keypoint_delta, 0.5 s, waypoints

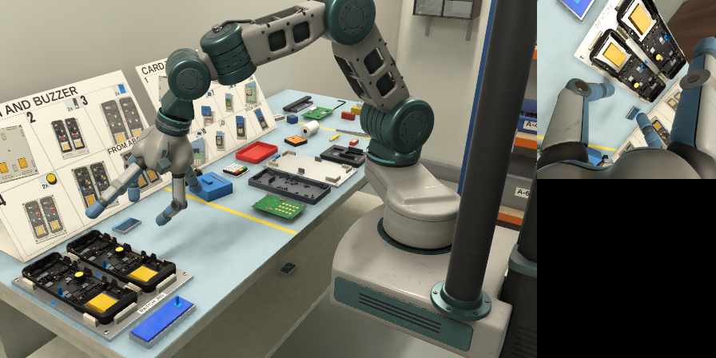R -224 466 835, -35 94 -1, -73 -27 62, 59, tips 0 -39 158, 123 0 139, 0 38 158, -123 0 139. Base. Camera 586, 0 44 90, 100 0 0

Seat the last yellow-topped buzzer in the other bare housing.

R611484496416479503434433507t500500500i500500500m500501500r500500500 B500500500
